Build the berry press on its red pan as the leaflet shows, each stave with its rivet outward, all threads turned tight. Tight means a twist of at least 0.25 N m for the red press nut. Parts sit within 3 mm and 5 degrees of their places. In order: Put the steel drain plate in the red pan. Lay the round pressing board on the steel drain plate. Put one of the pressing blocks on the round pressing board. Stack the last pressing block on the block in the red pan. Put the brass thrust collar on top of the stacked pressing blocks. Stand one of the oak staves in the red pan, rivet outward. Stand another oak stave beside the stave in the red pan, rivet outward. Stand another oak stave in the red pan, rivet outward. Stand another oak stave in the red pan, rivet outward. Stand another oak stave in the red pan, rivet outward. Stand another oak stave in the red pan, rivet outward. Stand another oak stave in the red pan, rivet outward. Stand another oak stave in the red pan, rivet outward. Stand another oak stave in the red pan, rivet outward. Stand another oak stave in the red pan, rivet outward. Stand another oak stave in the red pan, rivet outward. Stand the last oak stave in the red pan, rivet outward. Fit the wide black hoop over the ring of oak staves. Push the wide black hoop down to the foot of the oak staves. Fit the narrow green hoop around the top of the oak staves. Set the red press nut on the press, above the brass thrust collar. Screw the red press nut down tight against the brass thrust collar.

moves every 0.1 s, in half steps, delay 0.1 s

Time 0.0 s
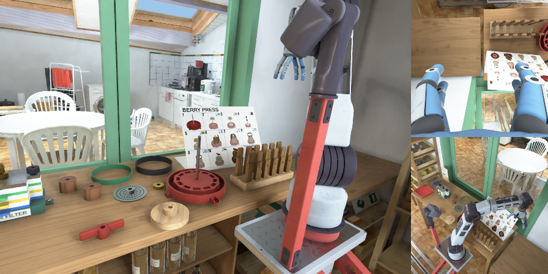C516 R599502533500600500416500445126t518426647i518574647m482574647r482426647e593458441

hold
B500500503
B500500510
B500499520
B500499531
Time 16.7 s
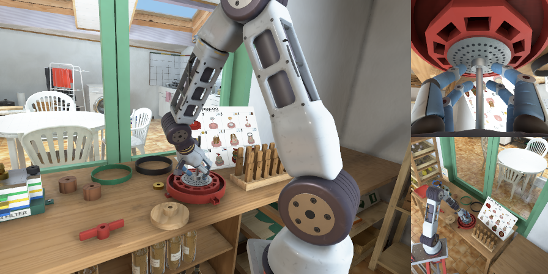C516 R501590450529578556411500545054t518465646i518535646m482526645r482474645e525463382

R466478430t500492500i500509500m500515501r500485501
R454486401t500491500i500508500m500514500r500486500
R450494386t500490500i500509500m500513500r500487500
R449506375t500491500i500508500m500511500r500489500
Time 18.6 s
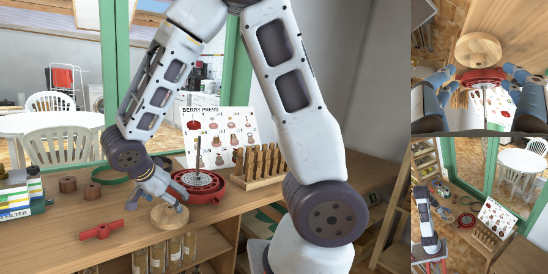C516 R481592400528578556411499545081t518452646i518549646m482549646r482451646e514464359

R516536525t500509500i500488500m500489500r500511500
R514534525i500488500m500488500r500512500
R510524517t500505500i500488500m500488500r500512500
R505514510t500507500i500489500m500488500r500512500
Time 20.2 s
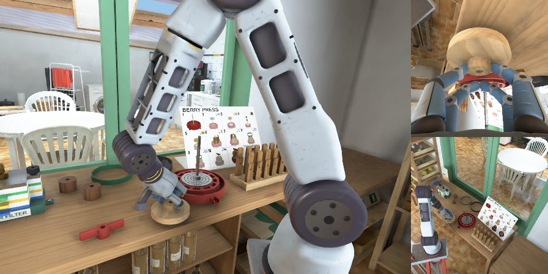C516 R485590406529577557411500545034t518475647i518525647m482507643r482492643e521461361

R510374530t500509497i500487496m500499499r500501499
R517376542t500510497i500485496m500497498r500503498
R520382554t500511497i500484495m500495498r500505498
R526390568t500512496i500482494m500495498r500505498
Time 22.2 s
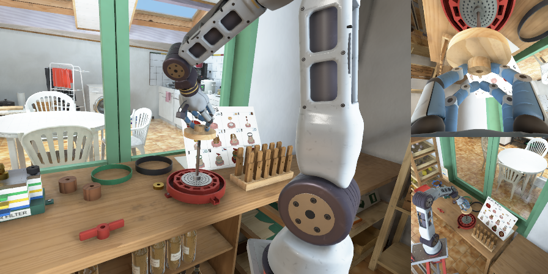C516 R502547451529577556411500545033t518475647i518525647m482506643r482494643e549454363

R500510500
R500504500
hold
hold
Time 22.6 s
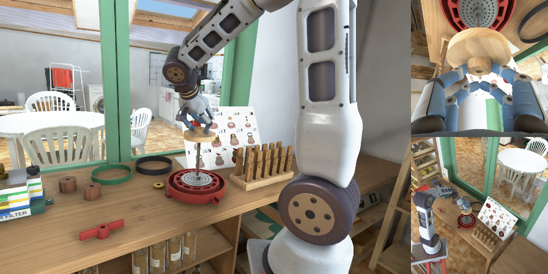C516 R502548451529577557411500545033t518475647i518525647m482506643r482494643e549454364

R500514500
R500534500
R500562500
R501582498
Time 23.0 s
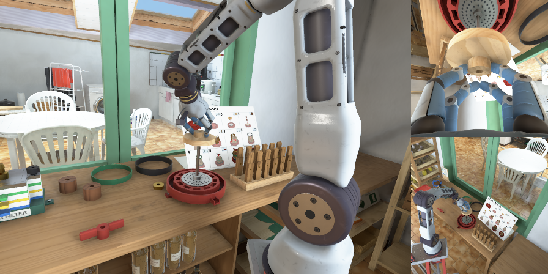C516 R502553451529577556411500545033t518475647i518525647m482506643r482494643e547454365

R501596498
R500598500
R500596500
R501588498
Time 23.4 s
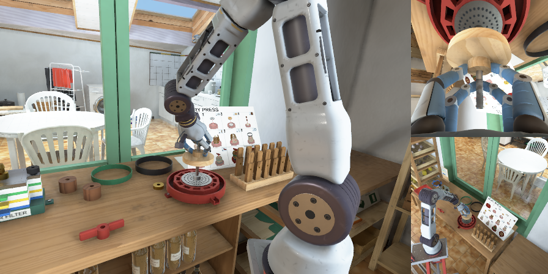C516 R502574451529577557411500545033t518475647i518525647m482506643r482494643e535458374

R501564498
R498540499499500502500
R500518500
hold
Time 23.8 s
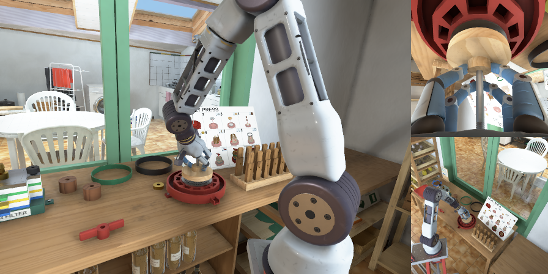C516 R502584451528577557411500545033t518475647i518525647m482506643r482494643e530461379

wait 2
R500502500t500506498i500490497m500498499r500502499
Rt501500500i500499500m500499500r500501500
Rt500499500i500501500m500501500r500499500
hold
Rt500499500i500501500m500501500r500499500
Ri500502500m500502500r500498500
Rt500495499i500506500m500506500r500494500
R500500500t500491499i500510500m500516502r500484502
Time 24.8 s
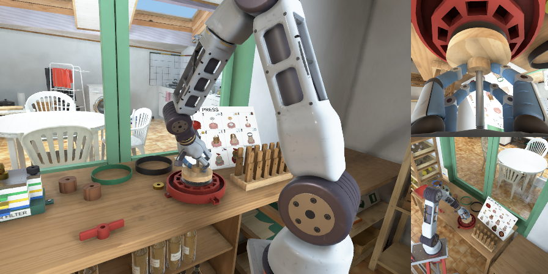C516 R502584451528578556411499545038t518473647i518527646m482509643r482491643e530461379

R497490495t500487500i500515500m500523503r500477503
R493478488498500501500t500489500i500518499m500523503r500477503
R476472466493498504500t500491501i500513500m500519502r500481502
R456478444488496507500t500491500i500509500m500516501r500484501
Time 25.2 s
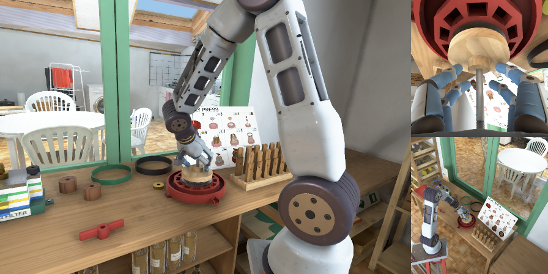C516 R501581449528578556411499545068t518459646i518543646m482532646r482468646e532459376

R423486434481494509500t500490500i500507500m500514500r500486500
R399496439476494510500t500492500i500506500m500511500r500489500
R380506455474492511500t500496500i500503500
R373512470474492511500t501500500i500500501
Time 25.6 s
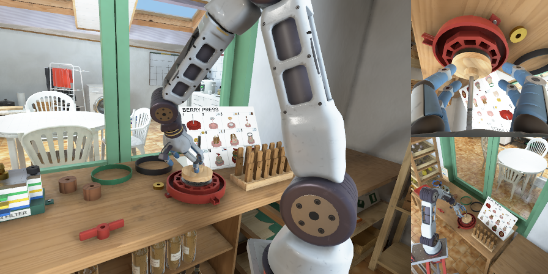C516 R484579437521587545409500542087t518448647i518552646m482548647r482452647e528460373

R368516481474492511500t500502500i500498500
R368518483474494511500t500502500
R368518483472494511500
R368518483472492511500
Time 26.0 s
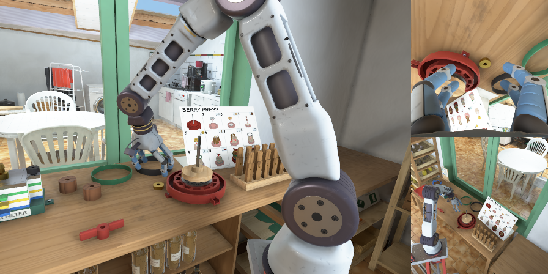C516 R458583431512595530407500537084t518450647i518550647m482550647r482450647e515467378

R368518483474492511500
R370518483474492511500
R373518484474494511500
R384516485476494510500
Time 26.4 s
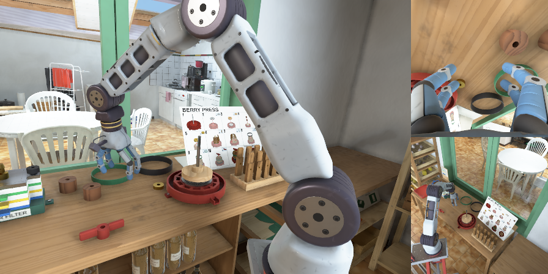C516 R431586427505599512405501532083t518450647i518550646m482550647r482450647e500479384

R413512490481496507500
R447508495488496505500
R475504499
R488502499
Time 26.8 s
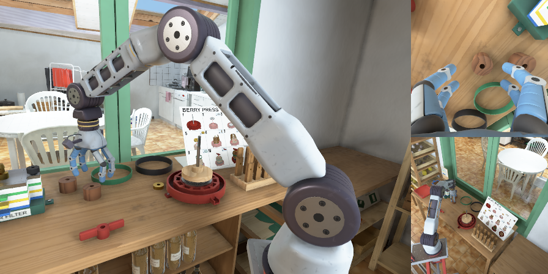C516 R415588424501600500404500529083t518450647i518550646m482550647r482450647e492487387

hold
hold
hold
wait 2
R502512501498500499500t500503500i500496500m500497500r500503500
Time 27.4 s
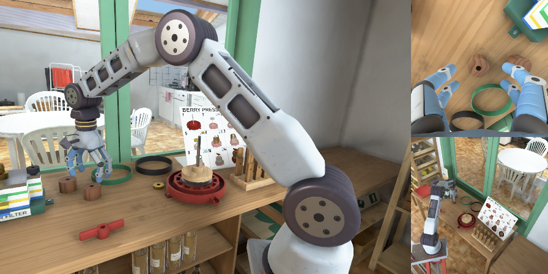C516 R414588424500600501404500529083t518450647i518550646m482550647r482450647e492487387

R502526501t500507500i500493500m500493500r500507500
R504544501t500509500i500490500m500490500r500510500
R504552501t500509500i500489500m500489500r500511500
R502548501t500507500i500488500m500489500r500511500
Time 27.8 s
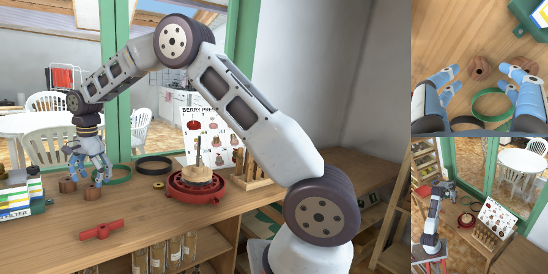C516 R415596424500600500404501529065t518459647i518540646m482541647r482459647e490490388

R502536501t500506500i500488500m500488500r500512500
R500518500t500508500i500488500m500488500r500512500
Rt500510500i500488500m500488500r500512500
Rt500511500i500488500m500488500r500512500
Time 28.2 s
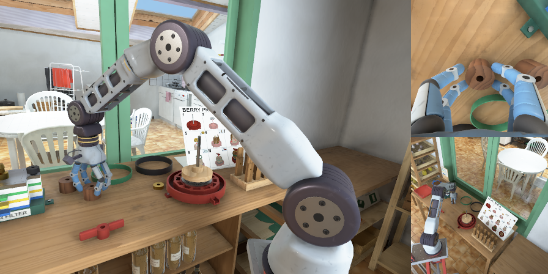C516 R415601424500600500404501529041t518469647i518526647m482527647r482473647e489491389

Rt500511500i500499500m500498500r500501500
Rt500505498i500491497m500491497r500510497
Rt500518493i500472488m500472488r500529488
Rt500523490i500462482m500462482r500537483
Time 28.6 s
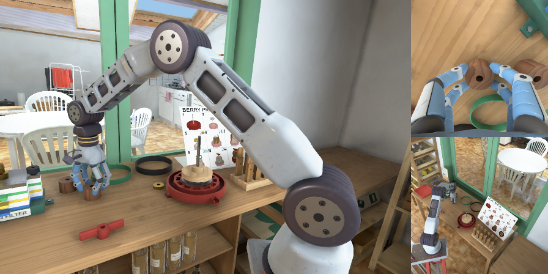C516 R415601424500600500404501529035t518474646i518524646m482525647r482475647e489491389

R500496500i500464484r500536484
R504482501i500465484m500465484r500535484
R512462503
R537440515
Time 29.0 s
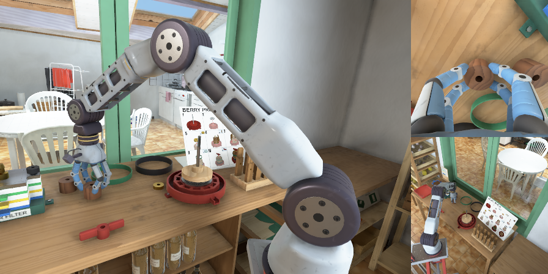C516 R416597425500600500404500529033t519474646i518523646m482524646r482475646e490489388

R567426528t500524490i500464482m500463482r500537482
R593422539t500527488i500460479m500460479r500541479
R606428543t499530486i500456475m500456475r500545475
R613432547t499531485i500454473m500454473r500546473
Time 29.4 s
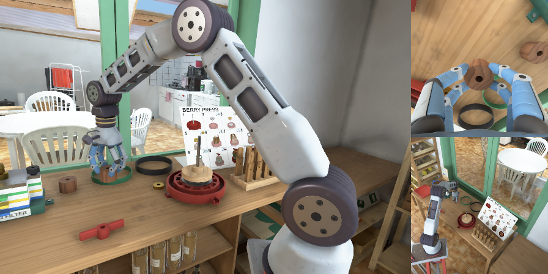C516 R430584431500600500404500529033t519475646i518524646m482524646r482475646e500480388

R613432547
R613432547
R613430547
R613432547
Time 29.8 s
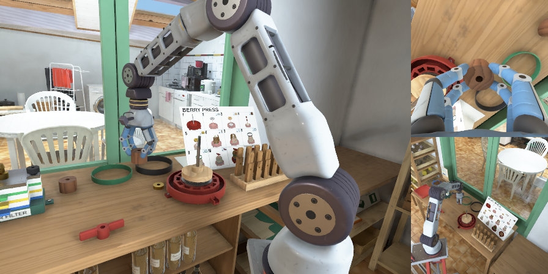C516 R453570440500600500404500529032t519475646i518524646m482524646r482476646e518469387

R614432545
R611432547
R611432547
R609434546
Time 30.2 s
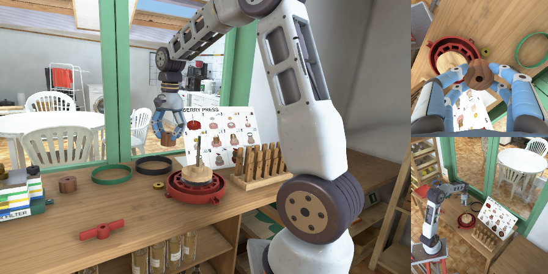C516 R479555451500600500404500529032t519475646i518524646m482524646r482476646e537460383

R600438542
R574454532
R544472519
R522486509
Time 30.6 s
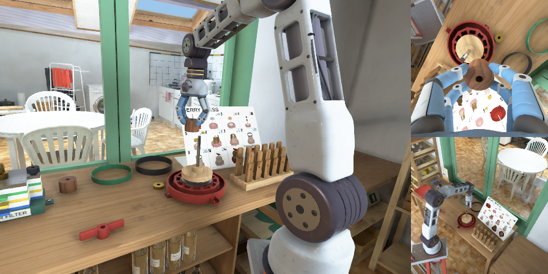C516 R494545458500600500404500529032t519475646i518524646m482524646r482476646e544458381

R511494505
hold
hold
hold
hold
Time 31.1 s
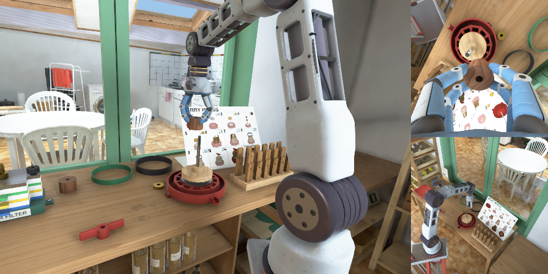C516 R496544458500600500404500529032t519475646i518524646m482524646r482476646e545458381

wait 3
R505502489
R511504476
R517508461
R519512456
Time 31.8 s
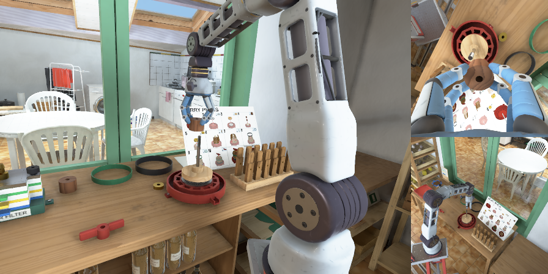C516 R498545454500600500404500529032t519475646i518524646m482524646r482476646e547456378

R517516463
R511518478
R505518491
R501514496
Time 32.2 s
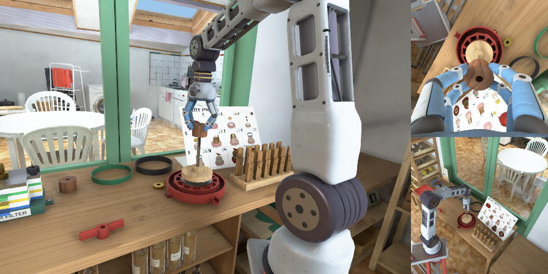C516 R500549449500600500404500529032t519475646i518524646m482524646r482476646e549455374

R500510500
hold
hold
hold
R500516500
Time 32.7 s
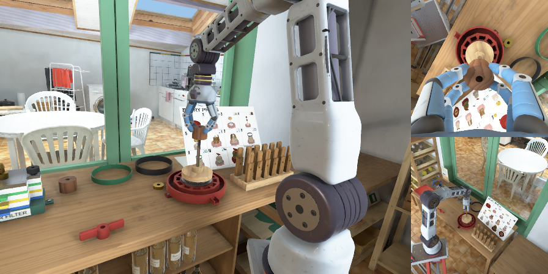C516 R500550449500600500404500529032t519475646i518524646m482524646r482476646e549455374

R500536500
R500564500
R500584500t499531486i501454473m501454473r501546474
R500596500
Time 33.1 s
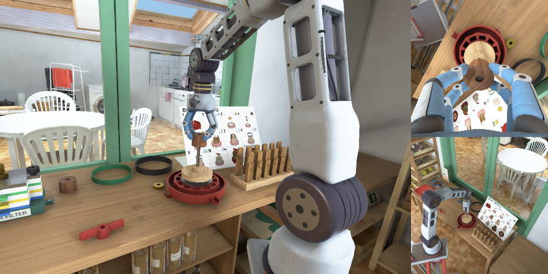C516 R500559449500600500404500529032t519475646i518524646m482524646r482476646e547456376

R500590500
R500568500
R500542500
R501518498
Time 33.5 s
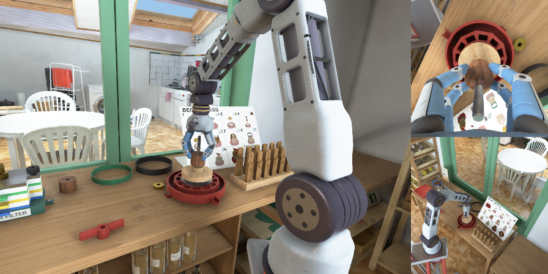C516 R500576449500600500404500529032t519475646i518524646m482524646r482476646e543459383

hold
R500500500
hold
Rt499524490i501463482m501463482r501536483
R500502500t500508498i500486496m500486496r500514496
Rt500499500i500500501m500500501r500500501
Ri500501500m500501500r500500501
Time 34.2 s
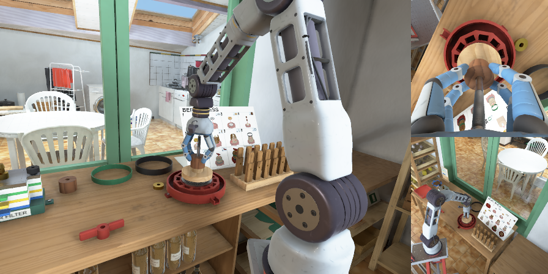C516 R500577449500600500404500529036t519473646i518525647m482525647r482474647e542459384

R500504500r500500499
Rt500500499i500500499m500500499r500500499
Rt500498500i500502500m500502500r500498499
Rt500493500i500508500m500508500r500493500
R500498500t500488501i500513500m500513500r500488500
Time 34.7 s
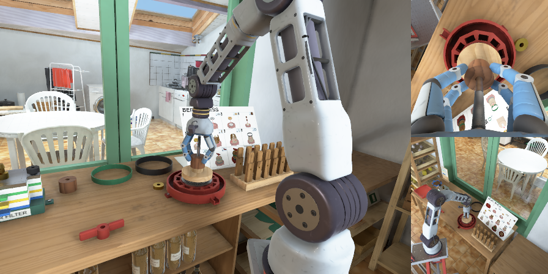C516 R500577449500600500404500529040t519471646i518527646m482528647r482472646e542459385

R499488496t500488501i500513500m500513500r500488500
R495476488500502500500t500489500i500512500m500511500r500488500
R483474464500506500500t500490500i500511500m500510500r500489500
R465480442500512500500t500491500i500510500m500509500r500490500
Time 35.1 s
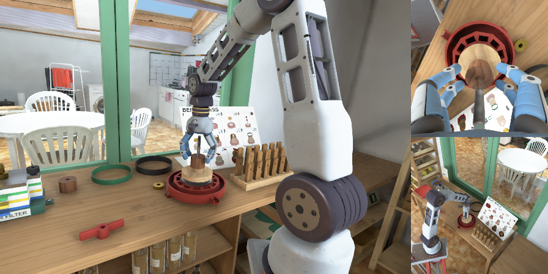C516 R500574447500600500405500530069t519457646i518542647m482542647r482458647e543458381

R432490432500518500500t500495500m500507500
R402498443500522500500i500503500
R381508466500522500500
R373516486499522502500
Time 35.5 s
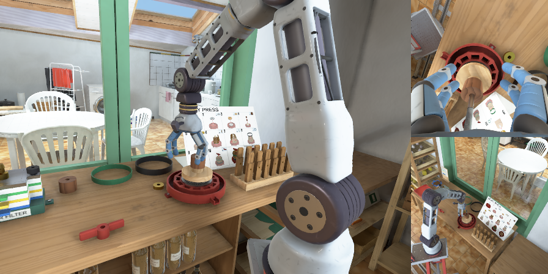C516 R485573435501600500409501542083t519450646i518550647m482550647r482450647e537459378

R370524498499522502500
R370522498499522502500
R370522498499522502500
R371522498499522502500
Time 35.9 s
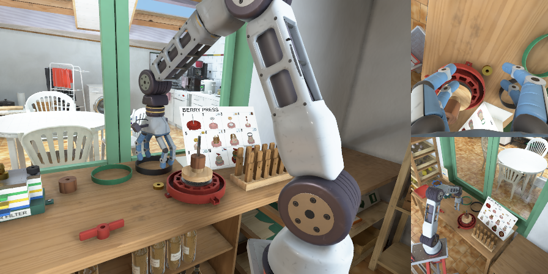C516 R461576434501600500416501554083t519450646i518550647m482550647r482450646e524464383

R371522498499522502500
R371522500501522502500
R369522500501522502500
R370522498499520502500
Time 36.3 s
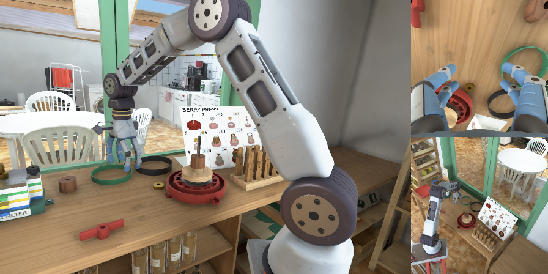C516 R435581433500600500426500567083t519450646i518550647m482550647r482450646e506476388

R371522498499520502500
R371520498502522501500
R376520497502522501500
R386520498501518502500
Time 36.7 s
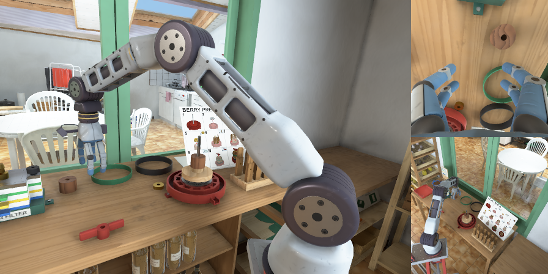C516 R405585433501600500438501579083t519450646i518550647m482550647r482450646e484499392

R418514501501514502500
R450508500499508502500
R475500501499504502500
R485500500
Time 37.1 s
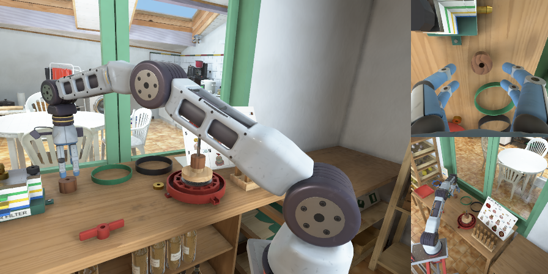C516 R390588432500600500445500584083t519450646i518550647m482550647r482450646e475514393

hold
hold
hold
hold
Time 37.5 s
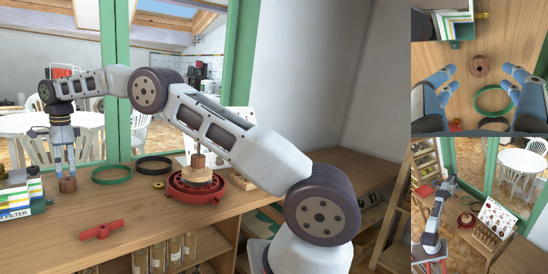C516 R389588432500600500445500584083t519450646i518550647m482550647r482450646e475515393

hold
R502512501t500505500i500497500m500497500r500504500
R502526501t500509500i500493500m500493500r500507500
R503546503t500511500i500490500m500490500r500510500
R503554503t500509500i500489500m500489500r500511500
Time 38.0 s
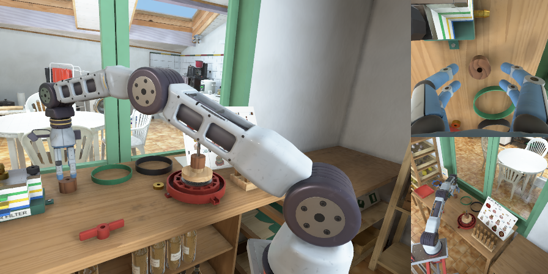C516 R390591433500600500445500584073t519456646i518545647m482546647r482455646e475515393

R504550501t500507500i500488500m500489500r500512500
R500534500t500507500i500488500m500488500r500512500
R500518500t500509500i500488500m500488500r500512500
Rt500510500i500488500m500488500r500512500
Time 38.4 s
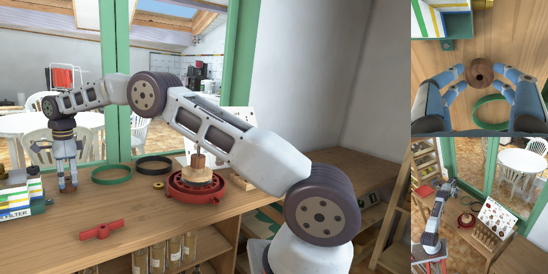C516 R390601433500600500445500584046t519468647i518530647m482531647r482470647e474518394

Rt500511500i500488500m500488500r500512500
Rt500511500i500500499m500494500r500499500
Rt500511497i500482494m500482494r500518494
Rt500523490i500464483m500465483r500535483
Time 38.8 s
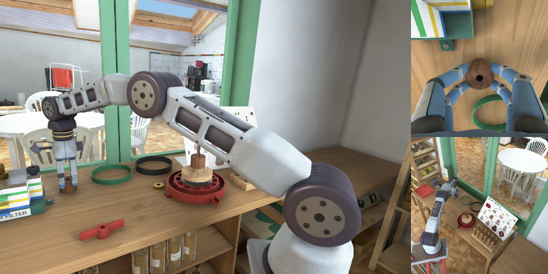C516 R390601433500600500445500584035t519475648i518527647m482526648r482475647e474517394

Rt499532483i500451472m500453471r500546473
R500498500i500454473m500455473
R502484501
R508468500500498500500t499531485r500545475
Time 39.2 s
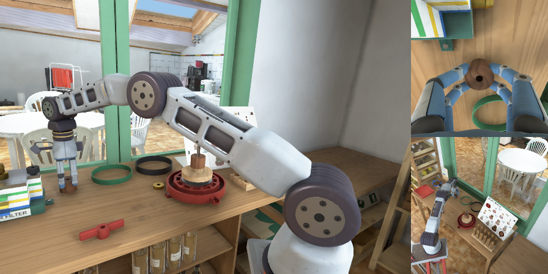C516 R390600433500600500445500584032t519476646i518524646m482524646r482476646e474517394

R532446505500494500500
R558434508500490500500
R588430513500484500500
R604438514500482500500
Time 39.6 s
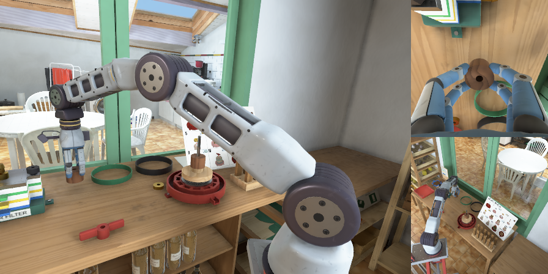C516 R401588434500600500440500580032t519476646i518524646m482524646r482476646e483501393

R614440516500480500500
R614442516500480500500
R616444517501480498500
R616442517501480498500
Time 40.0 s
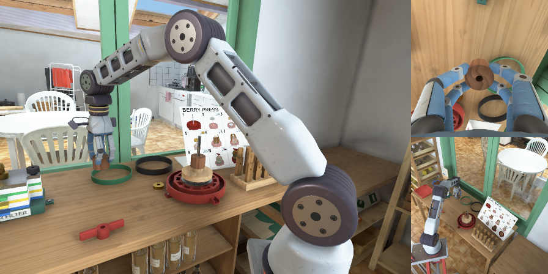C516 R424576438499600500429499571032t519476646i518524646m482524646r482476646e501481391

R614442516501480498500
R614442516499480498500
R614444516499480498500
R614442516498480499500
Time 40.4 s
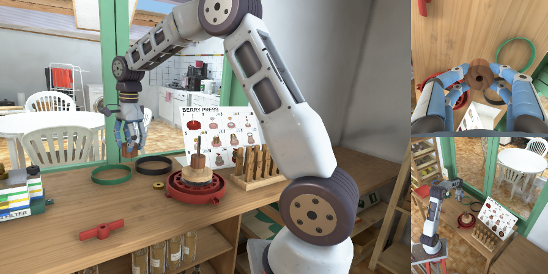C516 R445566441499600500421499561032t519476646i518524646m482524646r482476646e514471388

R614442516500482500500
R614442516501482498500
R614444516501480498500
R612442516501480498500
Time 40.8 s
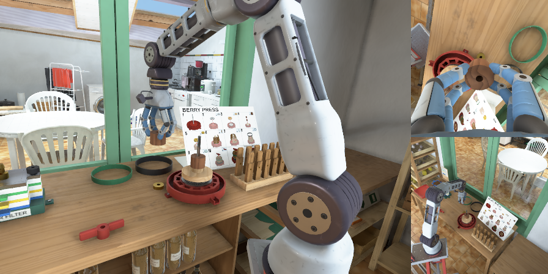C516 R471553445499600500412499548032t519476646i518524646m482524646r482476646e535460381

R612442516499480498500
R610446515499480498500
R602462515501482498500
R586482512501484498500
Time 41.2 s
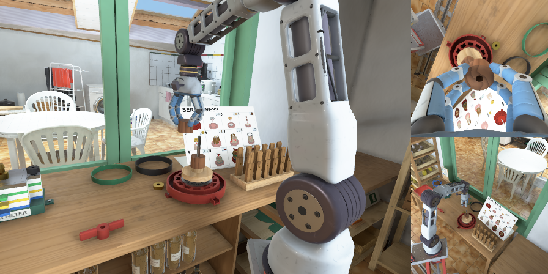C516 R491543447499600500407499537032t519476646i518524646m482524646r482476646e545456375

R552506509501488498500
R524520505
R504520501500496500500
R502512501
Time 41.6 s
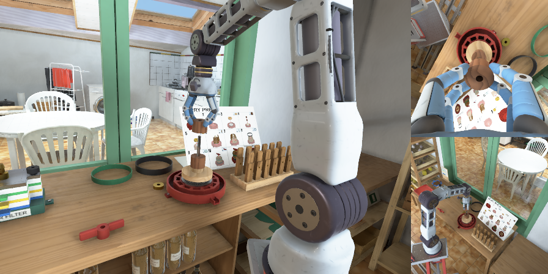C516 R500545449500600500405500530032t519476646i518524646m482524646r482476646e550455373

hold
R500502500
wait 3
R500508500
R500516500
